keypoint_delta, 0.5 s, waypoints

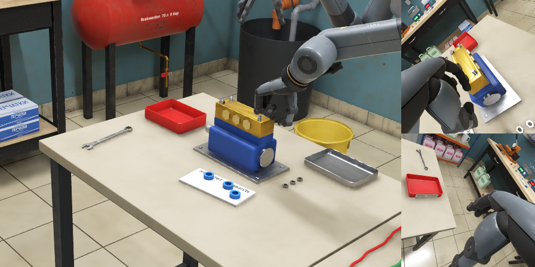R 208 525 1915, 0 100 0, -100 0 3, 96, tips 17 -13 122, 29 106 123, 6 107 125, -18 107 121. L 208 637 1428, 1 100 0, 66 -1 -75, 9, tips 17 -28 107, 26 -65 109, 6 -43 74, -13 -40 67. Base. Camera 787, 2 43 90, 100 -5 0

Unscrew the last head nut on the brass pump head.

R500500500 L398485607486501490513500513t500500500i500500500m500500500r500500500 B500500500
